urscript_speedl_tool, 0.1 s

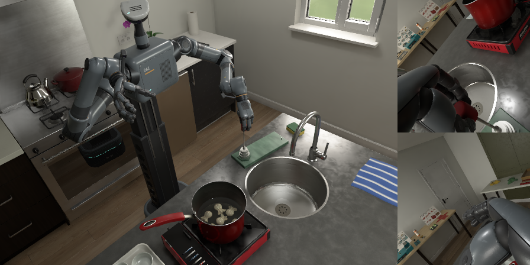R -244 515 825, 84 37 -40, -42 -5 -91, 96, tips 17 -13 122, 29 106 123, 6 107 125, -18 107 121. L 130 955 1214, 0 100 1, -27 -1 96, 18, tips 16 -29 123, 25 -64 124, 6 -61 124, -14 -42 57. Base. Camera 2100, -7 62 78, 99 11 0

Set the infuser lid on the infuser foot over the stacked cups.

speedl(in_tool([0.000, 0.000, 0.000, 0.00, 0.00, 0.00]), a=5) # right
rq_move(0) # right
set_thumb([0.000, 0.000, 0.000]) # right
set_index([0.000, 0.000, 0.000]) # right
set_middle([0.000, 0.000, 0.000]) # right
set_ring([0.000, 0.000, 0.000]) # right
speedl(in_tool([-0.006, 0.002, 0.005, 0.00, -0.01, 1.88]), a=5) # left
rq_move(247) # left
set_thumb([0.000, 0.000, 0.000]) # left
set_index([0.000, 0.000, 0.000]) # left
set_middle([0.000, 0.000, 0.000]) # left
set_ring([0.000, 0.000, 0.000]) # left
set_base([0.000, 0.000, 0.00])
